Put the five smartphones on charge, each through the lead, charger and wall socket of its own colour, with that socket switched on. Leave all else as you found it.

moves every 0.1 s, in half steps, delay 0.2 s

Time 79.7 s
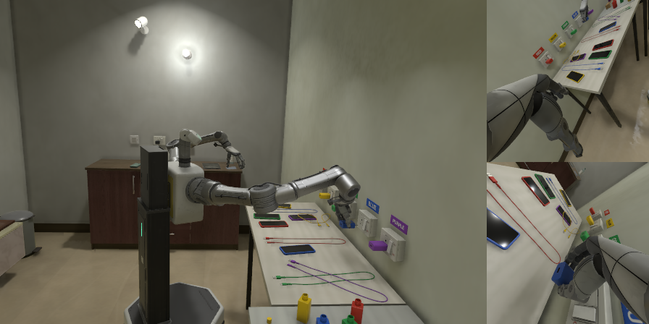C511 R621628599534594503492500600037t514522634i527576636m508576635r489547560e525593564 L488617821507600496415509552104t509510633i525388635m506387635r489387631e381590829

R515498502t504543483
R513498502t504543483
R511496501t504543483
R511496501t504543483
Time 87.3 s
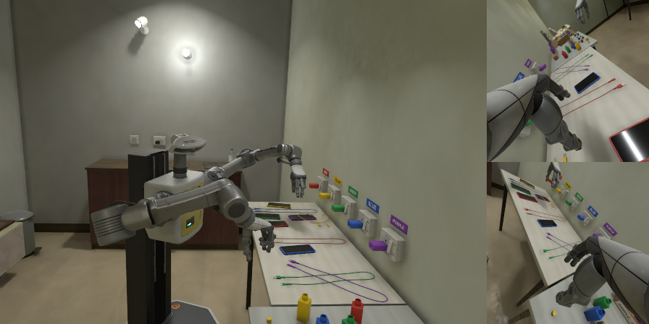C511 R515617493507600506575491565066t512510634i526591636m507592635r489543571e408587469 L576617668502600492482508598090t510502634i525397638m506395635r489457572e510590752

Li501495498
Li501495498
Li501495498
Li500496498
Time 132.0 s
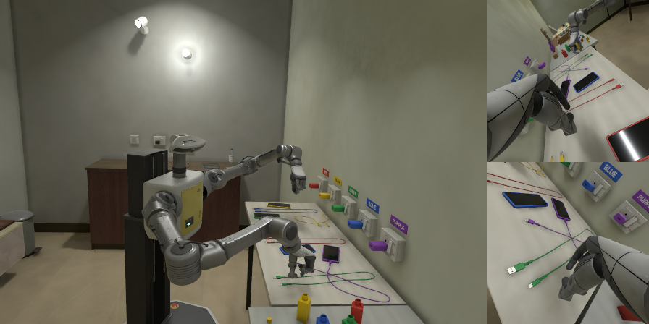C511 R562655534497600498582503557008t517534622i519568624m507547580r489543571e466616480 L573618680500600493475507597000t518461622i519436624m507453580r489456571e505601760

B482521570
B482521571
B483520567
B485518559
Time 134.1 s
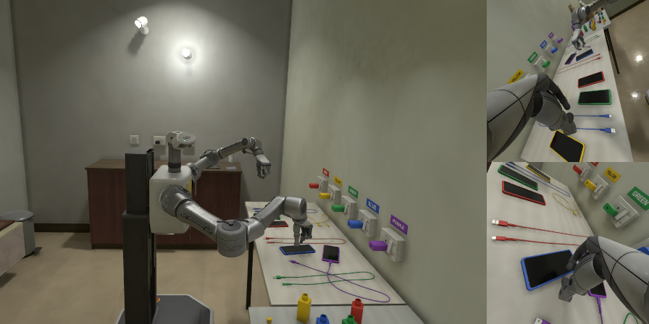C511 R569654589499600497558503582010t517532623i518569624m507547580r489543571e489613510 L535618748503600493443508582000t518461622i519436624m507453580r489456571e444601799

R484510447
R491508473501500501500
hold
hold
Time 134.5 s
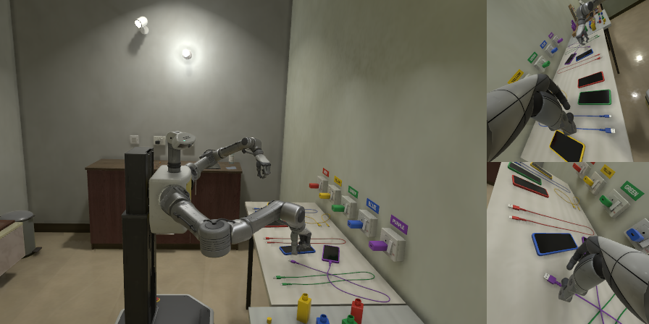C511 R565656574498600498558503582010t517532623i518569624m507547580r489543571e480610504 L535618748503600493443508582000t518461622i519436624m507453580r489456571e444602799

hold
hold
R499514501
R499528501499498499500
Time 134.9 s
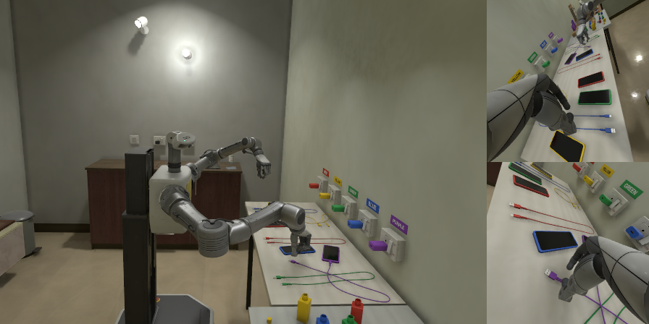C511 R565656574498600498558503582010t517532623i518569624m507547580r489543571e480610504 L535618748503600493443507582000t518461622i519436624m507453580r489456571e444602799

R497538500
R497538500
R499532501
R500522500
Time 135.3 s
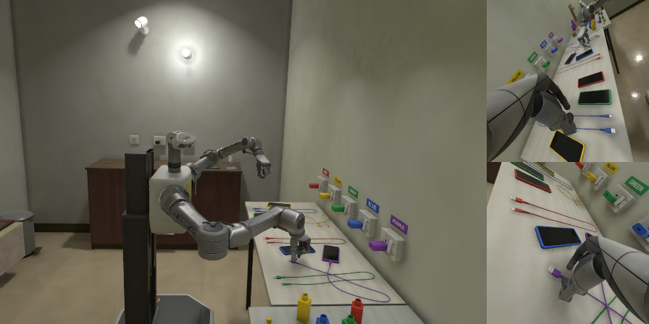C511 R565664574499600498557503582010t517532623i518569624m507547580r489543571e480613505 L535618748503600493443507582000t518461622i519436624m507453580r489456571e444602799

R499516499
R497514500
R496514498
Ri500501501
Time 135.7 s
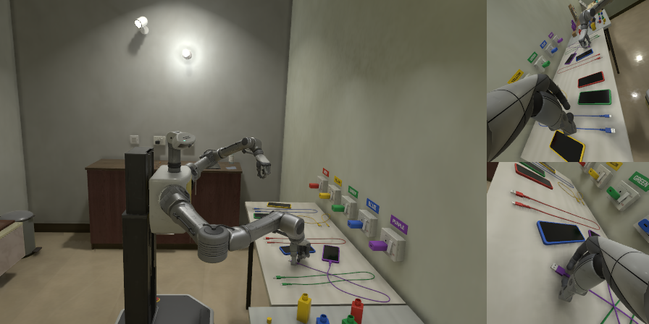C511 R566667574499600498557502582010t517532623i518568623m507547580r489543571e480615505 L534618748503600493443508582000t518461622i519436624m507453580r489456571e444601799

Ri500502502
hold
Rt500502500i499501502
Rt501505500i500497501
hold
Rt501505500
Rt501504500i500497501
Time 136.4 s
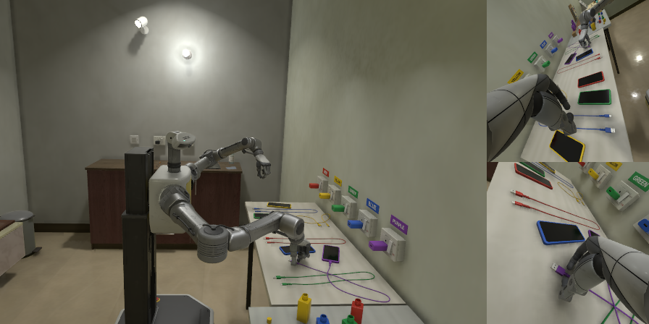C511 R566667575499600498557502582006t517535622i518567622m507547580r489543571e480615505 L534618748503600493443508582000t518461622i519436624m507453580r489456571e444602799

Rt501504501
R497512497t501504501
Ri500498502
Rt501504501i500498502
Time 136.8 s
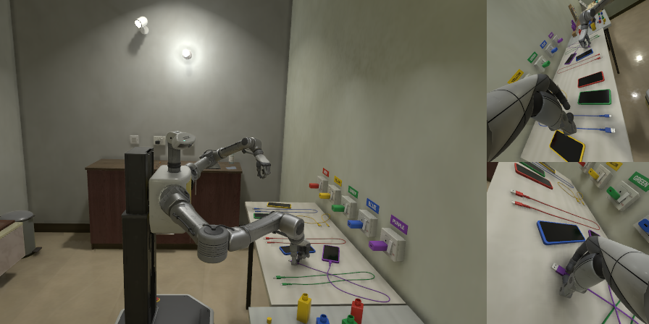C511 R565667574499600498557502582000t518539622i519564622m507547580r489543571e480615505 L534618748503600493443508582000t518461622i519436624m507453580r489456571e444602799

Rt501504500i500497501
Rt501505500i500497501
Ri500497501
Rt500504498i500497499r500500499
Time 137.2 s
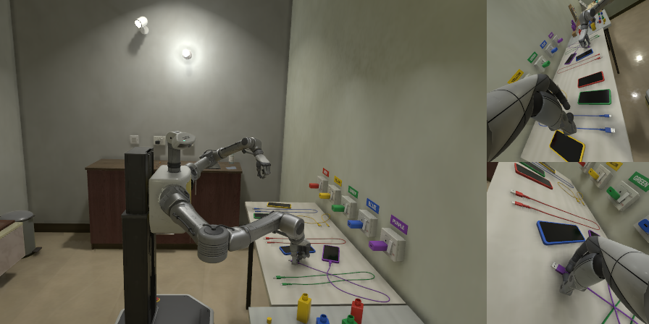C511 R566667575499600498557502582000t518543622i519562622m507547580r489543571e481616505 L534618748503600493443508582000t518461622i519436624m507453580r489456571e445602799

Rm500500498r500500498
Rt500504498i500497499
Rm500500498r500500498
R494512497
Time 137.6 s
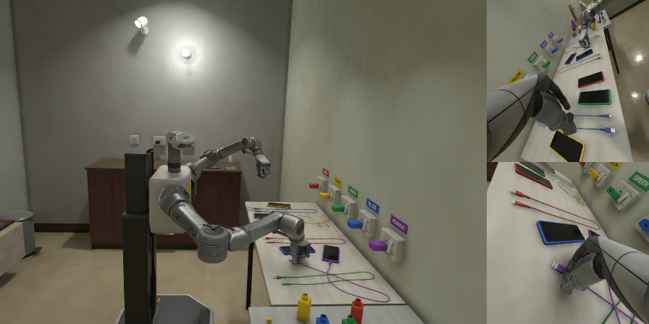C511 R566667575499600498557502582000t519544621i519561621m507547579r489543570e481616505 L534618748503600493443508582000t518461622i519436624m507453580r489456571e445602799

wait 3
R494510497
R494508497e500496500
R496506498
R496504498
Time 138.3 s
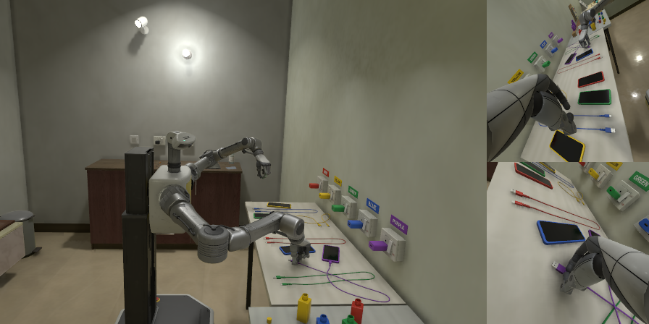C511 R566667574499600498557502582000t519544621i519561622m507547578r489543569e480615505 L535618748503600493443508582000t518461622i519436624m507453580r489456571e444601799

R497502497
R497498497
R496496498
R496490498t500504499m500500499
R497484497t500505499i501496499
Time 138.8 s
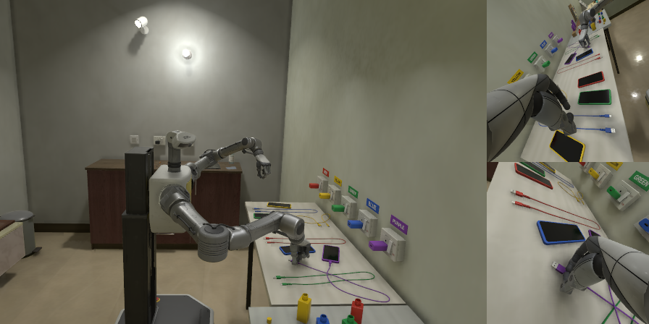C511 R565667574499600498557503582000t519544621i519561622m507547578r489543569e480614505 L535618748503600493443507582000t518461622i519436624m507453580r489456571e444601799

R499478499t500505498i501495498r500501499
R499476501t500506498i501494498m499500499
R499472501t500507497i501493497
R497472500t500508497i501492497m500500499r500500499
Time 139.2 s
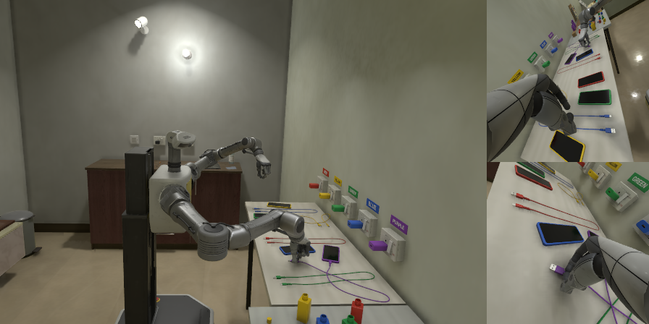C511 R565664574499600498557503582000t519544622i519561623m507547577r489544568e480612505 L535618748503600493443507582000t518461622i519436624m507453580r489456571e444601799

R497482500t501509497i502492496m500500499
Rt501510496i502491495
Rt501511495i502490495m500500499
Rt501512495i501489494r500500499
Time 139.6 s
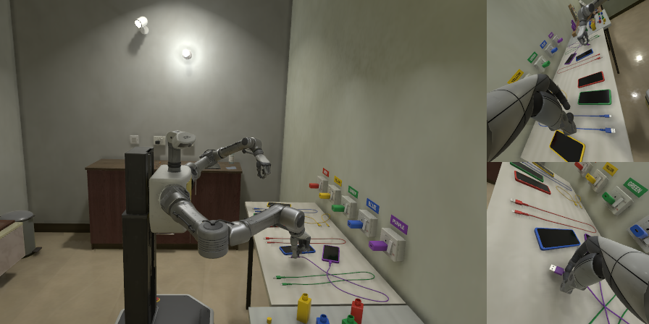C511 R565659574499600497557503582000t519545622i520560623m507547576r489544567e480611505 L535618748503600493443507582000t518461622i519436624m507453580r489456571e444601799

R499498499t501513495i501488494m500500499
Rt501513494i502487493
Rt502514493
Rt502515493i503486492m500500499
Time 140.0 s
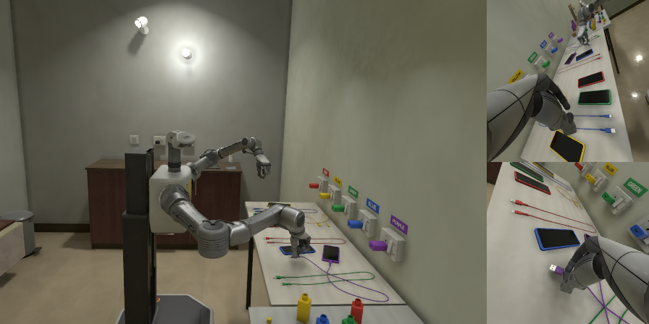C511 R565659574499600498557503582000t519545623i519560623m507547575r489544566e480611505 L535618748503600493443507582000t518461622i519436624m507453580r489456571e444601799

Rt502515493i503485492r500500499
Rt501516492i502484491
Rt502517491
Rt502518491i503483490m500500499
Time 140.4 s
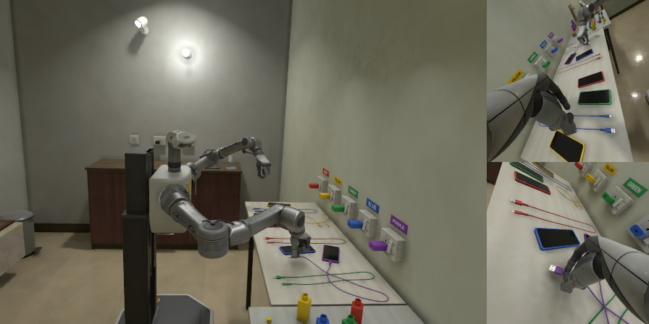C511 R565659574499600498557503582000t519545623i519560623m507547574r489544565e480611505 L535618748503600493443507582000t518461622i519436624m507453580r489456571e444601799

Rt502518491i502482489
Rt502519490r500501499
Rt502520490i503481488
R500486500501506501500t503521489
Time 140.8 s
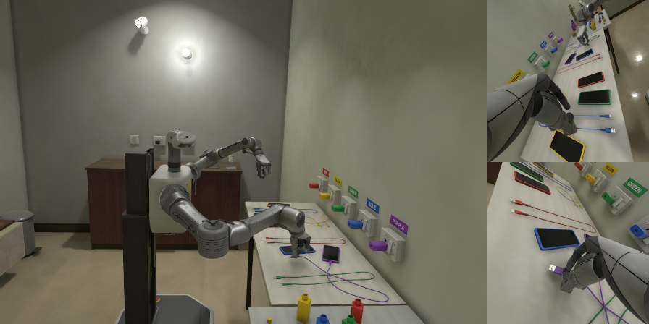C511 R565659574499600498557503582000t519545623i519560623m507547573r489544565e480611505 L535618748503600493443507582000t518461622i519436624m507453580r489456571e444601799

R503468497503514503500t503521489i504480488m500501499
R510452493503532506500t503522488i504479486r500500499
R516446488505554509500t503523488
R528448480509568510500t503523487i504478485
